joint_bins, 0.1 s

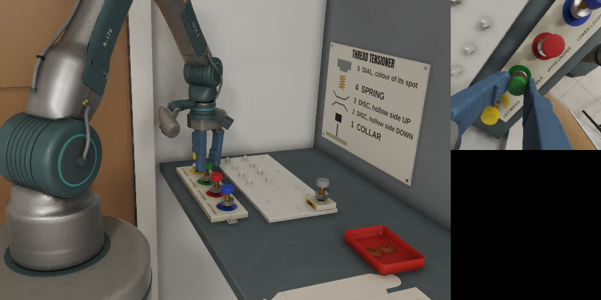R joints 7 30 112 0 38 -70, 523 -63 60, -1 0 -100, -89 45 1, 29. Torso joints 123. Base. Camera -550 -507 517, 89 32 -33, 34 -94 2

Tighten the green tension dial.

127 129 126 128 129 173 0 128 128 128 128
